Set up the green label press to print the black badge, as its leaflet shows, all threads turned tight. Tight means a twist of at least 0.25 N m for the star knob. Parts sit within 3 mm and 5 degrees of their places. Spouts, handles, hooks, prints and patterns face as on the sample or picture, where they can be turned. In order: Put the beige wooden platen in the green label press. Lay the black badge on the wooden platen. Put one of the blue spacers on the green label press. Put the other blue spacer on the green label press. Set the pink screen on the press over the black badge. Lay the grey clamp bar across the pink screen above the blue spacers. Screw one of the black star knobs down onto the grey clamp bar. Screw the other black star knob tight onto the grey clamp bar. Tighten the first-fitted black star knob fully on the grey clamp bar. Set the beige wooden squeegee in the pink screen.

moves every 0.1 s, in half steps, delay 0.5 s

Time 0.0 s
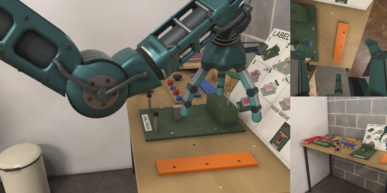C523 R538563383501600501473501404148t500416653i573542653m427542653e477533344

hold
R493500501506498492500t500506500i495497500m505497500
R482502507514494480500t500512500i490494500m510494500
R460504514520492475500t500511500i490494500m510494500
R436506524521490470500t500509500i491495500m509495500
R415508534521490470500t500506500i491495500m509495500
R401510542521492470500t500505500i491495500m509495500
R394512547520492475500t500505500i492495500m508495500
R393512545518490482500t500507500i497498500m503498500
R397510544513490490500t500508500i497498500m503498500
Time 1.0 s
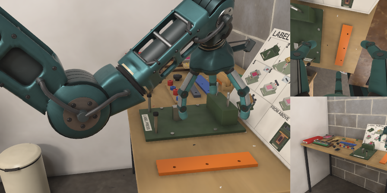C523 R533563385514598511478514403128t500428653i562536653m438536653e470540341

R402508544510490496500t500501500i494496500m506496500
R414508541508490500500t500511500i479488498m521488498
R426508534507488501500t500501500i500500499m500500499
R446506523504490501500t500501500i506503500m494503500
R466504514501490499500t500497499
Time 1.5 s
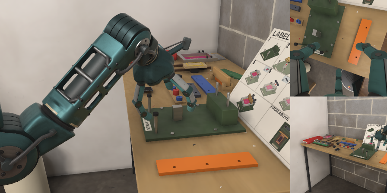C523 R507566396533589530491535407105t500438653i552530653m448530653e441555334

R484504507
R494502503500496500500
hold
R500500500
hold
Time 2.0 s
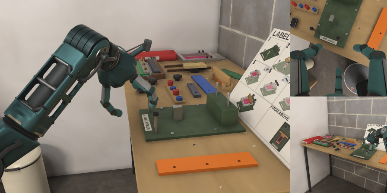C523 R488567405531587538500540408095t500442653i548527653m452527653e428557329

B498500504
B491500513
B482500527
B473499541
R494496494 B465498554
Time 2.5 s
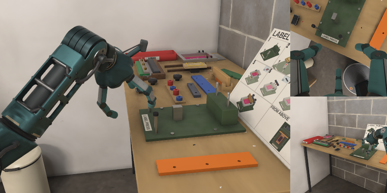C523 R487568405531587538502540408099t500442652i550529653m450529653e427558328

R494496497 B458498564
B453497570
B450497576
B448496579
B448496578
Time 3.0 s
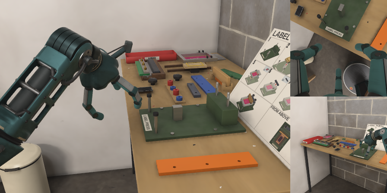C523 R471568404526587541512539409099t500442652i550529653m450529653e420558321

R500500500 B449496576
B452497570
B457497563
B464498554
R504502501 B472498542
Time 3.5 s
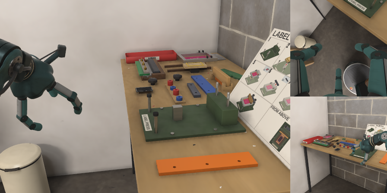C523 R436568394516587547534540415099t500442652i550529653m450529653e408558304

B480499529
B489499516
R501502504
hold
R501502504
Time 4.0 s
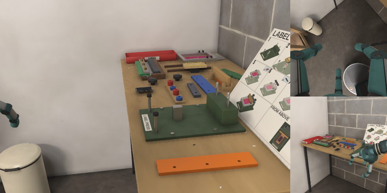C523 R404567375504587549554540426099t500442652i550529653m450529653e399558278

hold
hold
hold
B501500500
B506500500
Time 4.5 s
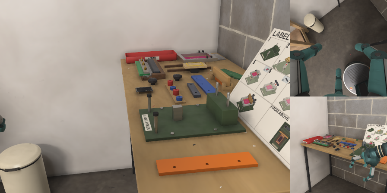C523 R401568373502587549556540427099t500442652i550529653m450529653e399558276

B512500500
B519500501
B525500502
B532500503
B537500504
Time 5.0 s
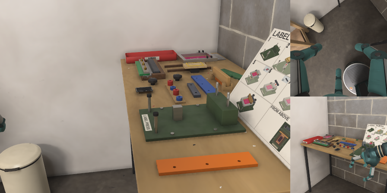C523 R401567373502587549556540427099t500442652i550529653m450529653e399558277

B543500504
B548500503
B554501502
B558501502
B562501501
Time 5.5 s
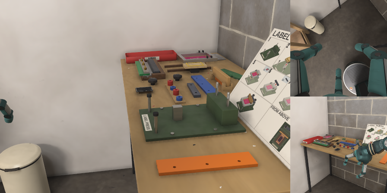C523 R400567385502587549556540427099t500442652i550529653m450529653e398558286

B566500500
B570500500
B572500501
B574501502
B576501501
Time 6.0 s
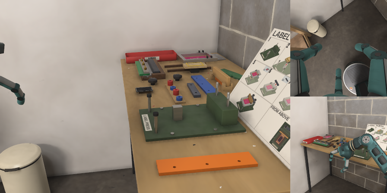C523 R396567412502587549556540427099t500442652i550529653m450529653e394558312

B577500500
B577500498
B577500500
B576500501
B575500501
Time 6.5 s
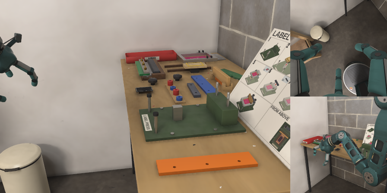C523 R391568449502587549557540428099t500442652i550529653m450529653e390558348

B573500501
B571500501
B568500501
B565500501
B561500501
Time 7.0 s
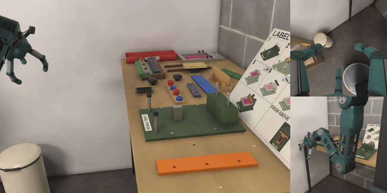C523 R386568489502587549556540428099t500442652i550529653m450529653e385558387

B557500501
B552500501
B547500500
B542500500
B535500500
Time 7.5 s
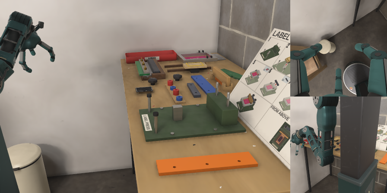C523 R381568524502587549557540428099t500442652i550529653m450529653e380558423

B529500501
B523500500
B517500500
B510500500
B505500499
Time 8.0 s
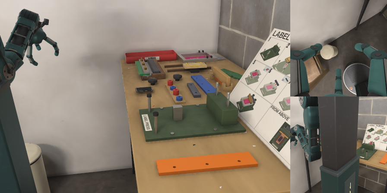C523 R378568551502587549557539428099t500442652i550529653m450529653e376558453

B504500494
B508500485
B514500475
R501502504 B520500465
B525499456
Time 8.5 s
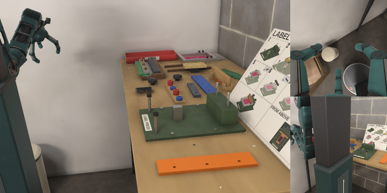C523 R377568558502587549557539428099t500442652i550529653m450529653e375558461

B530499447
R503500500 B535498440
R503500500 B539498434
B543497427
B545497424
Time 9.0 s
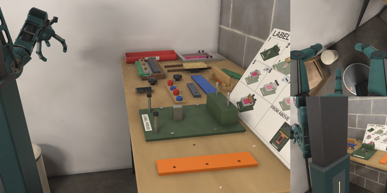C523 R386567564505587549551540424099t500442652i550529653m450529653e377558466

B547497419
R503500500 B549497417
B550496414
B550496414
B549496416
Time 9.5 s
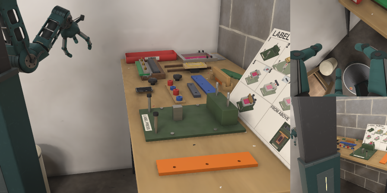C523 R420567579518587546530540413099t500442652i550529653m450529653e386558488

B548496420
B546496422
B543497427
B540497433
B536497439
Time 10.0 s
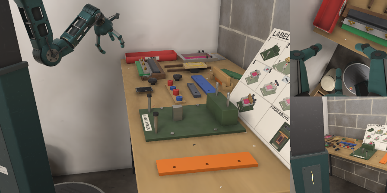C523 R459567584530587539505540408099t500442652i550529653m450529653e400558504

B532498445
B528498455
R497500500 B523499464
B517499473
B510499482
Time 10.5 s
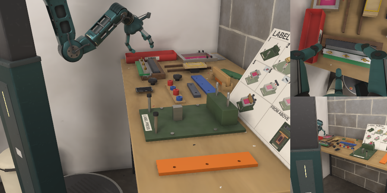C523 R497568579539587530480540410099t500442652i550529653m450529653e419558518

B505499490
R494498500
hold
hold
hold
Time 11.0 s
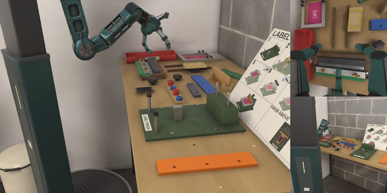C523 R516568573543587524468540414099t500442652i550529653m450529653e431558524

R506492500501508507500 B500500500
R511482500503518514500
R533480499501522518500
R555488496501522518500
R581504493500524517500
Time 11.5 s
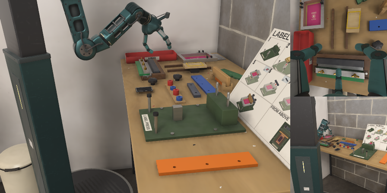C523 R517568573543587524467540414099t500442652i550529653m450529653e432558525

R596518492499524518500
R603528493496524521500
R603534493496524524500
R598540493494524525500
R586544493492524528500
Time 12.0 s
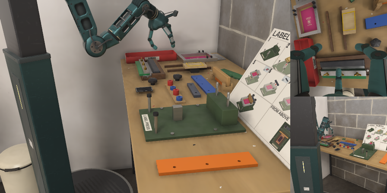C523 R525565572535592519449535422099t500442652i550529653m450529653e443556528

R568546494490524527500
R545546497489522525500
R523536500492518517500
R508522500496510510500
R500512500499504504500
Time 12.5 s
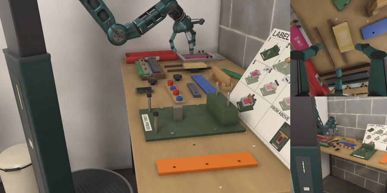C523 R552575570514599507425515435099t500442652i550529653m450529653e471542536

hold
R499500501499500499500
hold
R500500500
R500502500
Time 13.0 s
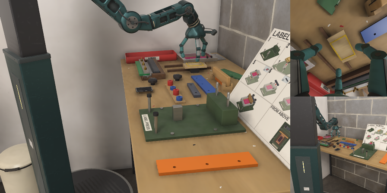C523 R558583570500600500416500445099t500442652i550529653m450529653e481534540

R500510497
R499520499500502500500
R499534499
R500542500
R500538500
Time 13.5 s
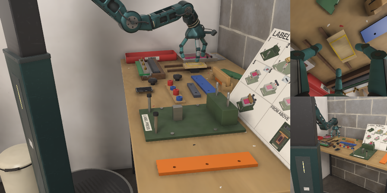C523 R558583570500600500416500445099t500442652i550529653m450529653e481534540

R500524500
R500512500
hold
hold
hold
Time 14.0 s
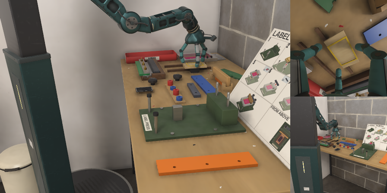C523 R558590570500600500416500446099t500442652i550529653m450529653e480534540

Rt500506501i496498500m504498500
hold
Rt500505500i496498500m504498500
Rt500504500i496498500m504498500
Rt500504500i496498500m504498500
Rt500505500i496498500m504498500
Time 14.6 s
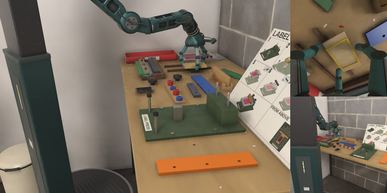C523 R558592570500600500416500446099t500442652i550529653m450529653e480534540

Rt500505500i500500499m504498500
Rt500505500i501500500m504498500
Rt500505500m504497500
Rt500505500m504497500
Rt500506500m504497500
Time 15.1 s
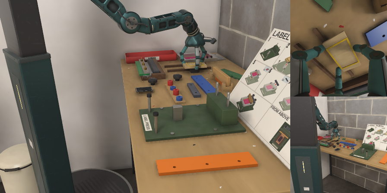C523 R558592570500600500416500446085t500451653i545526653m456525653e480534540

Rt500506500m505497500
Rt500502500m505497500
Rt500499500m505497500
Rm505497500
Ri500500499m505497500
